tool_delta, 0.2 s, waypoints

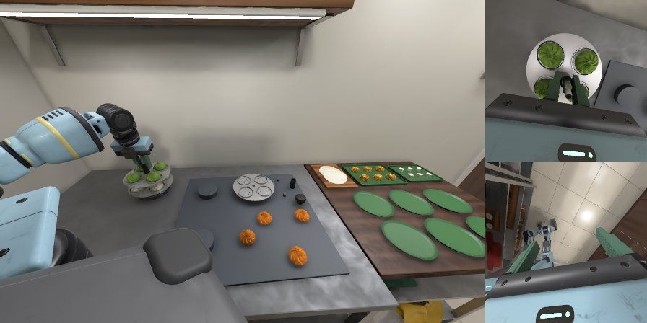R 399 159 -253, 0 100 0, 66 0 -75, 110. L -382 342 531, -2 97 25, 100 0 7, 21. Base. Head 49 32. Camera 1312, 0 52 85, 100 0 0

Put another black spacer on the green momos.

R500500500 L499500507500500501511 B500500500 E497500
